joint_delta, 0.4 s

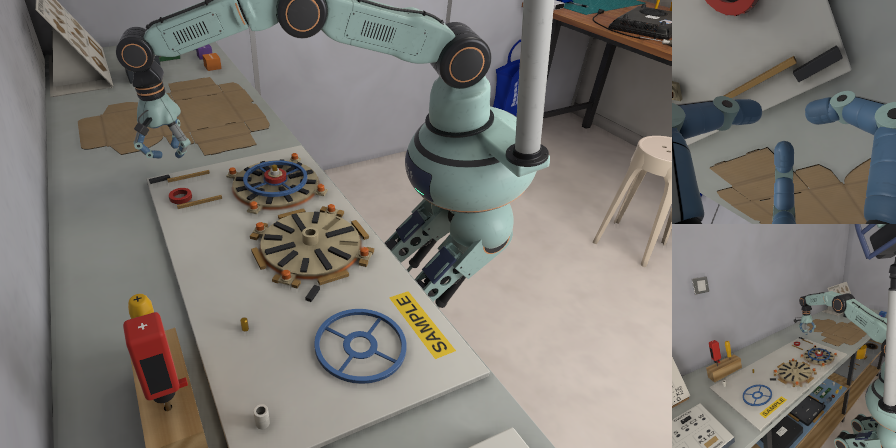R joints 10 56 42 0 77 45, 629 -117 69, -9 -1 -100, 58 -81 -5, 39, tips 0 -28 133, 24 14 133, -24 14 133. Torso joints 224. Base. Camera 603 1040 678, -25 -76 -60, -95 32 0

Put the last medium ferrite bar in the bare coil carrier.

R493540417518498745486t500503498i489493496m511494496 B500500500
